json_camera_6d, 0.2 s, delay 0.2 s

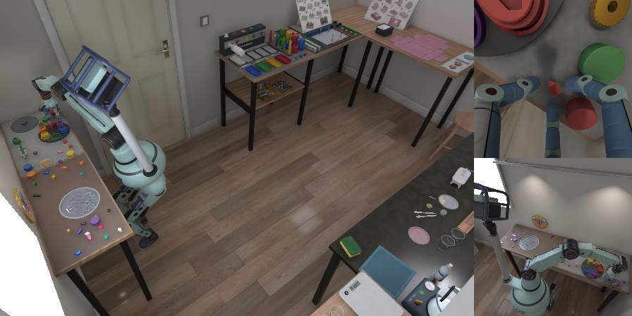R -1230 -287 2204, -2 70 71, -76 -48 45, 37, tips 0 -27 147, 22 13 146, -23 13 147. Base. Camera 1411, 1 -70 -71
{"arm": {"position": [-1.230, -0.287, 2.204], "rotation": [-0.655, 0.531, -0.537, -0.755, -0.478, 0.449], "gripper": 0.037, "thumb": [0.000, -0.027, 0.147], "index": [0.022, 0.013, 0.146], "middle": [-0.023, 0.013, 0.147]}, "base": [0.000, 0.000, 0.000]}

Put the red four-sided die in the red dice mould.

{"arm": {"position": [-1.230, -0.283, 2.208], "rotation": [-0.655, 0.534, -0.535, -0.755, -0.475, 0.451], "gripper": 0.021, "thumb": [0.000, -0.021, 0.145], "index": [0.016, 0.009, 0.144], "middle": [-0.016, 0.009, 0.144]}, "base": [0.000, 0.000, 0.000]}
